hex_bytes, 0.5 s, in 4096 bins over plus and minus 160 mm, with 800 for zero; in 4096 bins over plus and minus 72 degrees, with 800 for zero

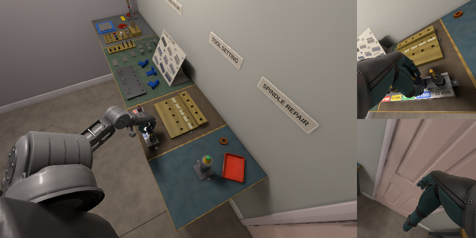R 345 298 -346, 0 100 0, 89 0 45, 96, tips 15 -12 123, 21 106 124, 4 106 125, -13 107 122. L -154 715 422, 0 100 0, -69 0 -72, 29, tips 16 -25 124, 24 -69 126, 7 -68 125, -10 -40 65. Base. Head 63 56. Camera 782, 0 83 56, 100 0 0

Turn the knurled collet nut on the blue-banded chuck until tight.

80080080080080080000080080080080080080080080080080080080080B8007F87FF7FF42FEEA7F67B180180084E7FA7FB836800800800800800800800800800
